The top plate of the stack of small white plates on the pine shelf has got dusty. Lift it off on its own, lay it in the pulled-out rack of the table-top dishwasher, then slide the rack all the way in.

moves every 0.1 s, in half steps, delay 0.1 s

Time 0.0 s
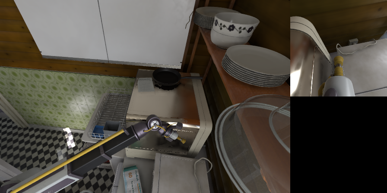C543 R554670346583550476480488403040e492654347

hold
R500494500
R500482500e500482500
R500472500e500472500
R500472500e500472500
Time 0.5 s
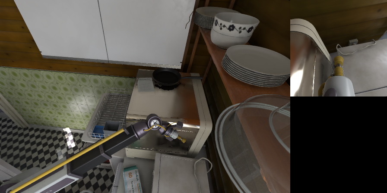C543 R554668346583550476480488403040e492652347

R500486500
hold
hold
R497486490506502499500
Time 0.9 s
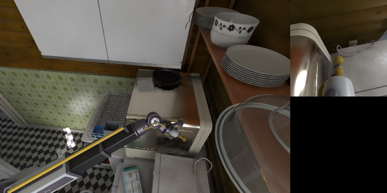C543 R554665346583550476480488403040e492649348

R493468482513504500500
R488444473520506500500
R486426472524508501500
R485406474530510500500
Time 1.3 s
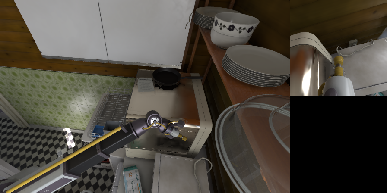C543 R552657342583552479476498403040e491643344

R486394479534510501500
R486386489534510501500
R487386498534508501500
R488388503532508501500
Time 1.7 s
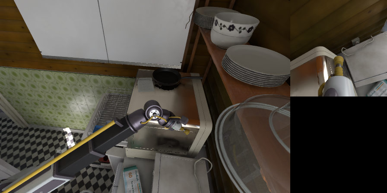C543 R549631338581558488469524408040e489616336

R488386506530508503500
R488388509530508503500
R490386510532508504500
R492386511532508504500
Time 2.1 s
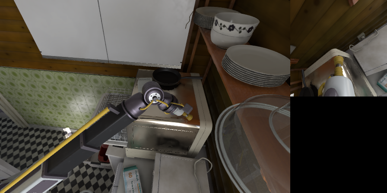C543 R546610340579561496463541417040e489598335

R493388512532508504500
R493390512531508506500
R495386514531508506500
R499386514531508506500
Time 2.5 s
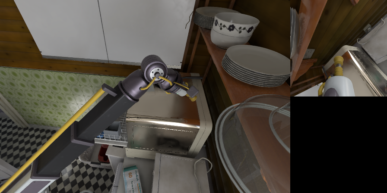C543 R544583343576564507456559433040e490568333

R504388515532510507500
R511388516531510509500
R520392517531510509500
R531408519528508509500
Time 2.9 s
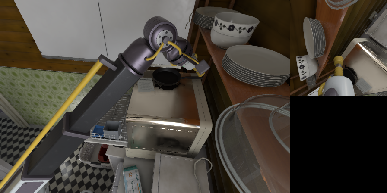C543 R546559346573566517448570451040e495545332

R539426517524506508500
R538448516516506505500
R529470512510504503500
R514486505
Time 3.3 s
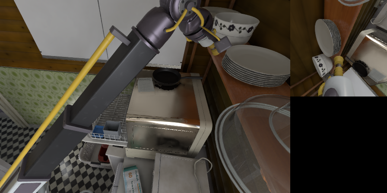C543 R554547349571567522443573463040e503533333

R506496499
hold
hold
R514502505
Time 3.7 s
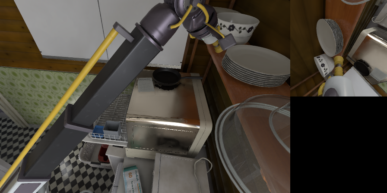C543 R555547349571567523443574463040e504533333

R531502509
R552502514499500502500
R567506518
R577512521499502504500
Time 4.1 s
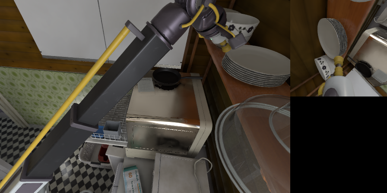C543 R564547352571567522442573463040e513532336

R579518522498502506500
R568522519498500506500
R558528516499500504500
R546528512
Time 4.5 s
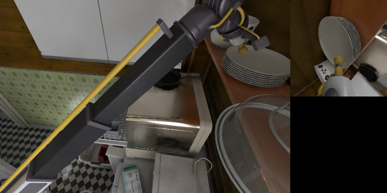C543 R579552356568570521439570463040e529535341

R538526509
R530524507500500497500
R521522506
R512520504500500500500
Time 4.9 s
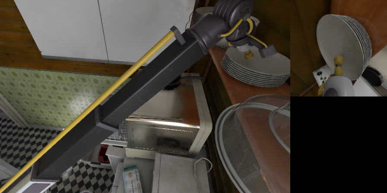C543 R586557358569570521440571463040e534540342

R509518504
R508516503500500503500
R504514501
hold
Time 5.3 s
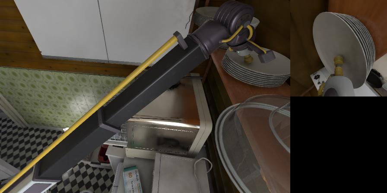C543 R588560359568570521439570463040e536542343

hold
hold
hold
R496504499498500503500
R488506496498500506500
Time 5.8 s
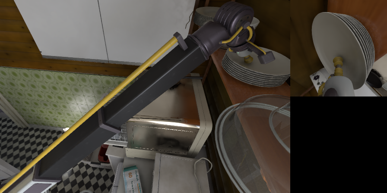C543 R587561359567571521439570463040e536542343

R484506495497500508500
R480506493497500508500
R478504493497500510500
R476502492497500510500
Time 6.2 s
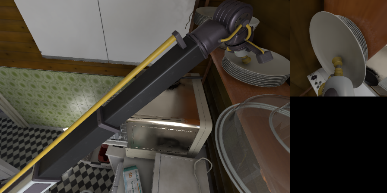C543 R584561358564575519435565461040e535541342

R473500492497500510500
R472500491496500512500
R472496491496500512500
R472494491496500512500
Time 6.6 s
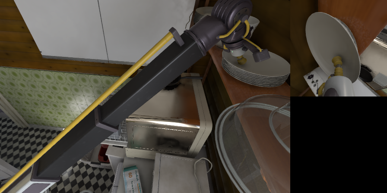C543 R579561356557580517430559460040e533538342

R472492491496500512500
R472492491496500512500
R473494492497500510500
R475494493497500510460
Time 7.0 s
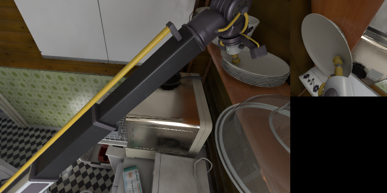C543 R574560354551585515426552458040e531535341

R478498493497500510500
R480500493498500509500
R482502494498500509500
R484502495498500506500
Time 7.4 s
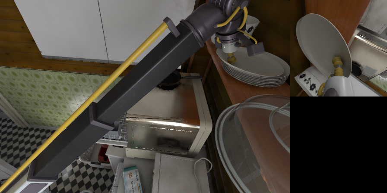C543 R568559353544589514422546457000e529532340

R490504497499500504500
R494504498
hold
hold
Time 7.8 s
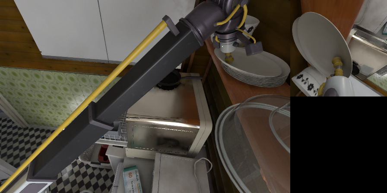C543 R567559352542590513421543457000e529532340

R494502498500500500540
R490502497
R484500495
R482498494
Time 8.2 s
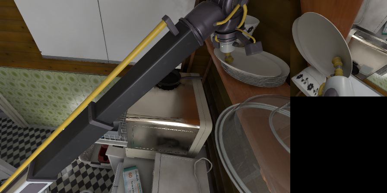C543 R566559352542590513421543457040e528532340

R482500494
R486500495
R490500497
R492500497
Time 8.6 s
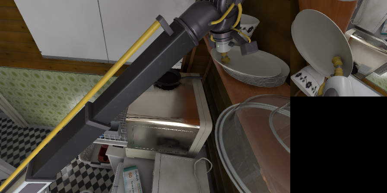C543 R562558351542590513421543457040e525531339

R496500499
hold
hold
hold
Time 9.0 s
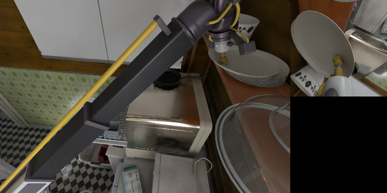C543 R562558351542590513421543457040e524531339

R500496500
R502492501500500497500
R504490501
R510492500501500496500
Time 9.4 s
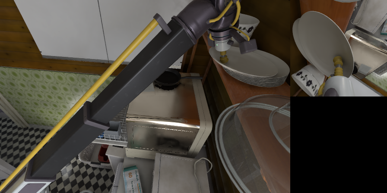C543 R562556351543590513421544457040e524530339

R517496500501500496500
R523500503502500494500
R523504503
R519508502502500497500
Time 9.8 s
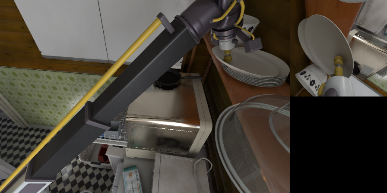C543 R566556351546588514423547457040e527531339

R512512501
R504512501499500502460
R498508499
R496506499499500504500
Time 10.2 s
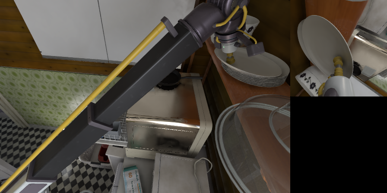C543 R568558351545588514423547457040e528533339

R492506497498500506500
R492504497498500506500
R494502498
R494502498
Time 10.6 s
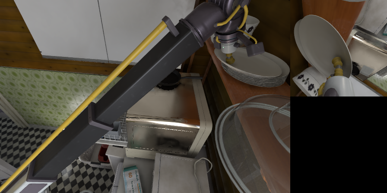C543 R567559351543590513421544457000e529532339

hold
hold
R491502498500502500540
R486500495
R482500494
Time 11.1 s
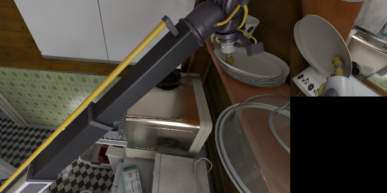C543 R566558351543590513421544457000e527532339

R480500493
R482500494
R484500495
R484500495
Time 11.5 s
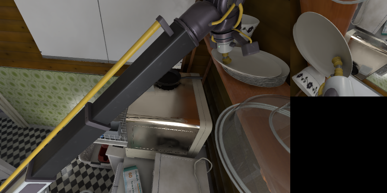C543 R563558350543590513421544457040e525532338

R486498495
R491492498
R496488499
R498484499
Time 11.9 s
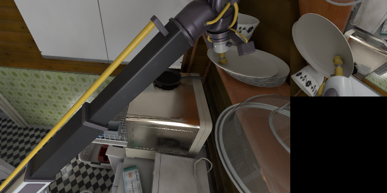C543 R560557349543590513421544458040e522530338

R500482500
R504484501501500498500
R509488502502500497500
R516496505502500494500
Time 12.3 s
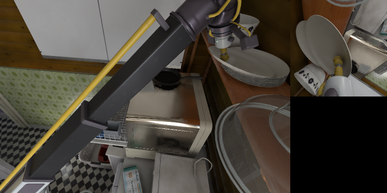C543 R561553349543589513421544458040e523528337

R522502507502500494500
R521508509501500496500
R516510505
R509508502
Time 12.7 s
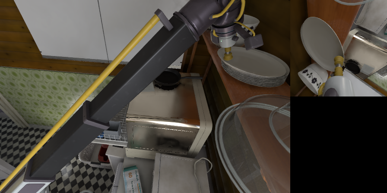C543 R564554350546588514422547458040e525529338

R504504501
hold
hold
hold
